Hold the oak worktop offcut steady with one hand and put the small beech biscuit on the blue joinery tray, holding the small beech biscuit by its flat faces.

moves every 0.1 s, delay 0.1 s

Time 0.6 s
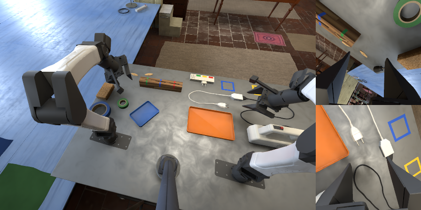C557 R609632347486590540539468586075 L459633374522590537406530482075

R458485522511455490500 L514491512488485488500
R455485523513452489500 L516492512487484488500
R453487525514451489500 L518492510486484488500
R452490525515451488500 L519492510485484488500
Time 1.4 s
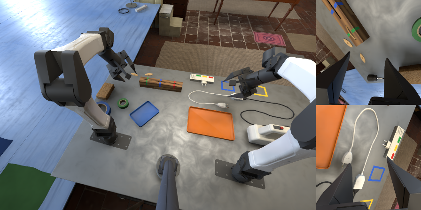C557 R584627360470586541459450576075 L466631381530592524420538453075

R449493529519452489500 L521495511485485489500
R448496528519452490500 L521495511484484490500
R448499525518452490500 L521496511484484490500
R449502522518452491500 L522496511484484491500
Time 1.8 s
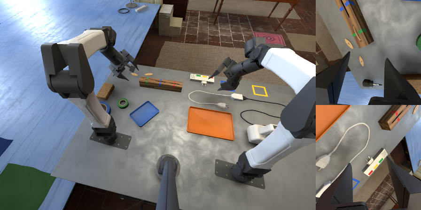C557 R569625367462584539428446544075 L470630384534593518430537439075

R451504520518452491500 L522496510484484491500
R453506520518452492500 L522497510483484491500
R454506519519452492500 L521497510483484491500
R455507518519452493500 L520498510483484492500
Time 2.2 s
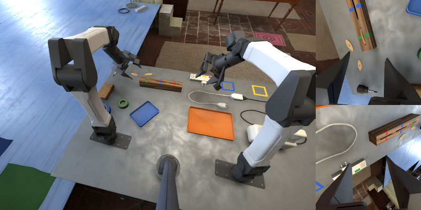C557 R555625374453581536414450501075 L474630388537592511441532426075

R455508516520452493500 L520499509483484492460
R456509515521452494500 L519500508483484493460
R456511515521452494500 L519501507482484493460
R458512513522452495500 L519501507482483493468
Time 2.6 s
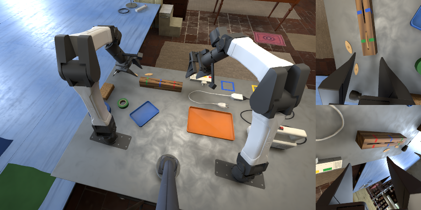C557 R543627379446578531419460458075 L477631390541591504454525415041

R459514513522452495500 L518502507482483494500
R462515511523452496500 L517502507482483494500
R465516509523452497500 L516502507482484494500
R468517508523453498500 L515503506483484495500
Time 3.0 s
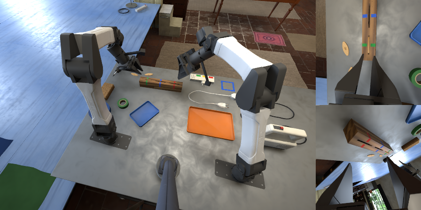C557 R532629384439575523441476423075 L480632392544590497467513407020

R472518506522456499500 L514504505484485495500
R476522505518464499500 L513507503486488496500
R480528504512475499500 L513512502
R484527503507485499500 L512513502
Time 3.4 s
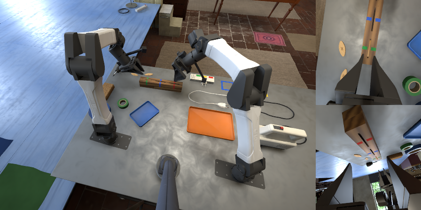C557 R525633386434573515472494404075 L482634393547588492479502402020

R487522503 L510511501
hold
L507508500
hold
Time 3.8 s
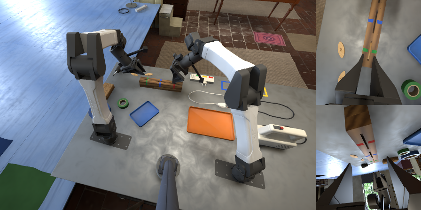C557 R522635387433573514479500402075 L483635394548587491482500402020

R491522499499497500500 L507507497499499498500
R483532497500495501500 L510505494500500498500
R478545497501495501500 L513507492501500498500
R474555498501496500500 L515509492502501497500
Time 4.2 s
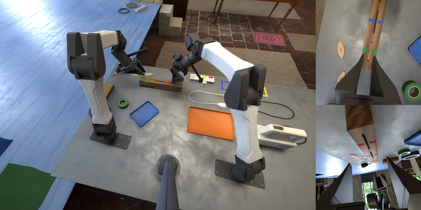C557 R521637387433573514480501402075 L484637393548587491482500402020

R475554501 L514513495501500497500
R479546505 L512518497499500498500
R486536507 L509516499
L507513500499499498500
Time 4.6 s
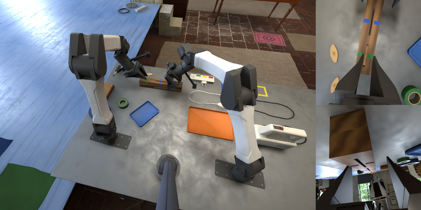C557 R515649385432572511485501401075 L486641391548587489481498402020

L506511500
hold
hold
R501516499498502498460 L505507498497500498500
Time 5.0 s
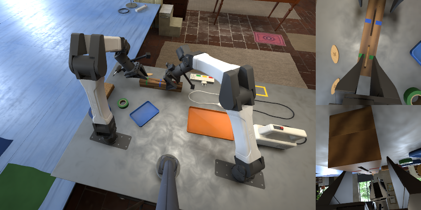C557 R514650387431571513484503401075 L487642392548587491481500402020

R501517499497501498460
R501517498497501498460 L505507497
R501517498497501498460
hold
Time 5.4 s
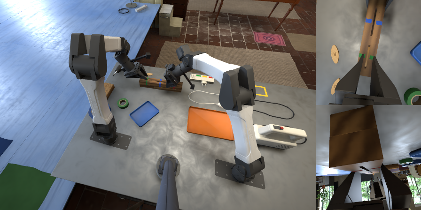C557 R514650387431571513484503401040 L487643392548587491481500402020

hold
L502510499
L500514501498501498500
L500519500497501498500
L500523498497501498500
L500522497
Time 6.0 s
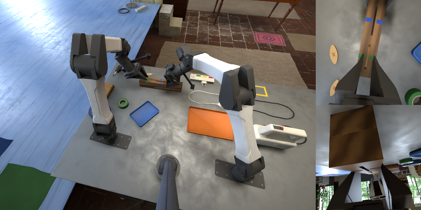C557 R514650387431571513484503401040 L486644392548587490481499402020

L500520497
L500518497
hold
hold
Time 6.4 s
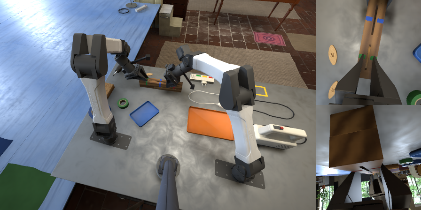C557 R514650387431571513484503401040 L486646392550586490481499402021

hold
hold
L499518497497501501480
hold
hold
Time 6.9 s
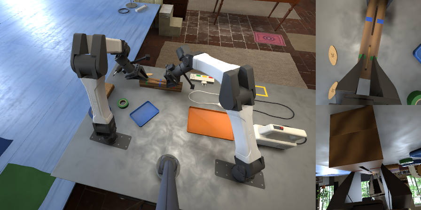C557 R514650387431571514484503401040 L487646392550586489481499402009

hold
L498515497498501502500
L498504498499501502500
L498491499500501501500
L499479500501501501500
L499468501502501501500
L500460502
L501455503
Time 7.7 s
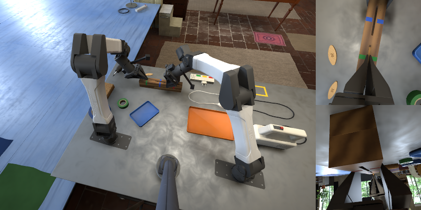C557 R513650387430571513484503401040 L486645392549586489481498402003

R503517498 L501456502
L501463499
L500473496502501499500
hold
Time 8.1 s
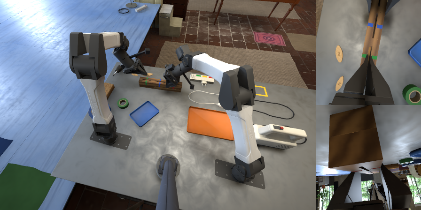C557 R513650387431571514484503401040 L486637394549587490481499402003

hold
hold
L499490489505501502500
L497493475507502505500
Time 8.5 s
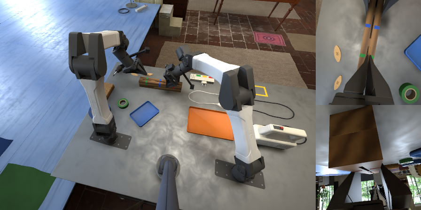C557 R513650387431571514484503401040 L486636392549587488481497402003

L496493452511503508500
L495494430513503511500
L496497419516503512500
L496501418518503511500
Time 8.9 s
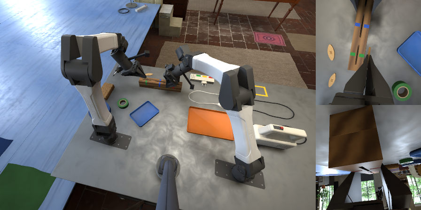C557 R513650387431571514484503401040 L485635381545589491479501402003

L496511421519501510500
L497523424519500509500
L497533432518498507500
L497540445517496505500
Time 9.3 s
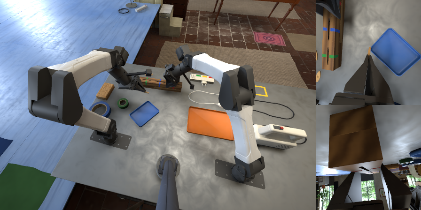C557 R513650387431571514484503401040 L486635355538592504473515405003

L497540466514494504500
L498538483
L499531496504493503500
L500524504502494503500
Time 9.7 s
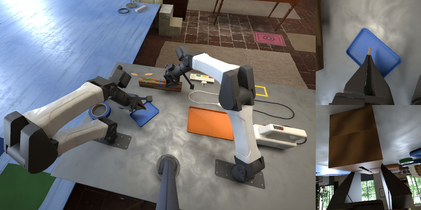C557 R513650387431571514484503401040 L485646337535592514470526408003

L500517506
hold
L500508503501498501500
hold
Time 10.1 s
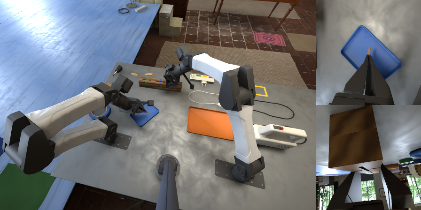C557 R513650387431571514484503401040 L485651338533593517474526407003

hold
L498509500499499502500
L497513499498499502500
L496518499
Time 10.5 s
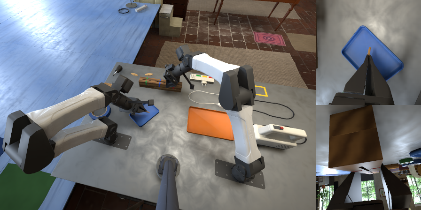C557 R513650387431571514484503401040 L486651338533593517474527407003

L496520498
L496521498
L497519500
L499516501
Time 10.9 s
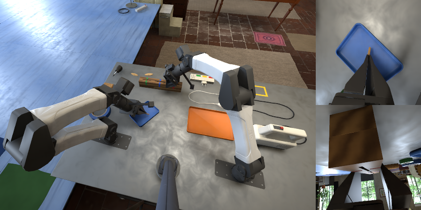C557 R513650387431571514484503401040 L485655338532594515474524406003

L499513502
L499510502
R503517498497501497535 L498510500500499501519
hold
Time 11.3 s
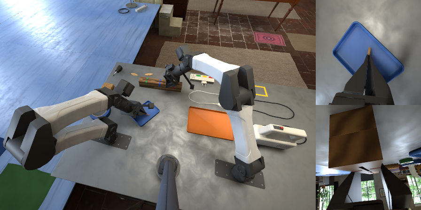C557 R513650387431571514484503401040 L485657338533593516474525407003

hold
hold
R503514498 L498503500
R506500499498501498500 L499492501501500500500
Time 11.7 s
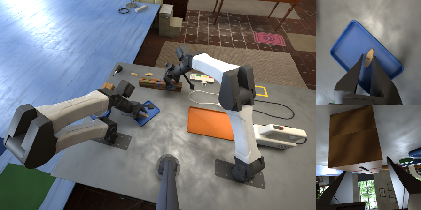C557 R513650387431571514484503401075 L485658338533593516474525407022

R509483500500500499500 L500478501502501499500
R513462498501500501500 L499457500503501498500
R516443495503499502500 L498437500504501498500
R522438489503499502500 L496429499504501498500
R525439483502499502500 L490437493
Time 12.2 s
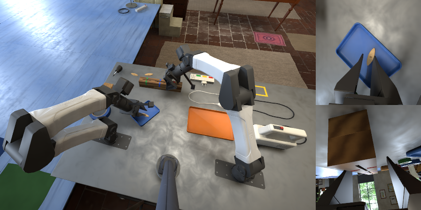C557 R515649386432572512484501401075 L485651338534592518474528407022

R521444484504498503500 L486456486
R514457486505498504500 L485473482
R509476488 L489484483
R505491489 L494490486
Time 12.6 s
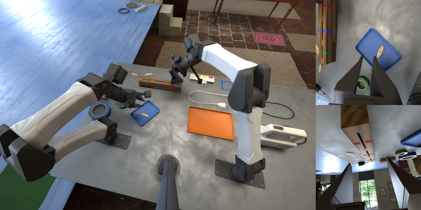C557 R521633385431570516483506402075 L484634339535591523476533409022

hold
hold
hold
hold
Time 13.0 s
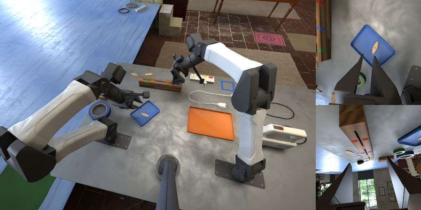C557 R522633383431570516483505402075 L482634336533593519474528407022

hold
hold
hold
hold
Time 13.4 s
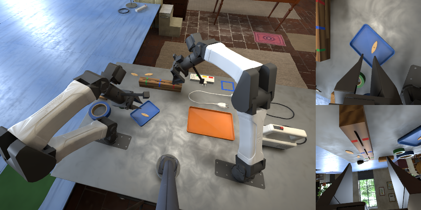C557 R522633383431570516483506402075 L482634336531593517473526407022

hold
hold
hold
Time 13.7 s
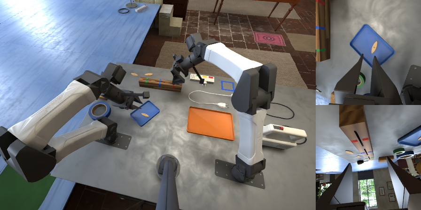C557 R522633383431570516483506402075 L482634336526596514467522408022

hold
hold
hold
hold
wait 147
done
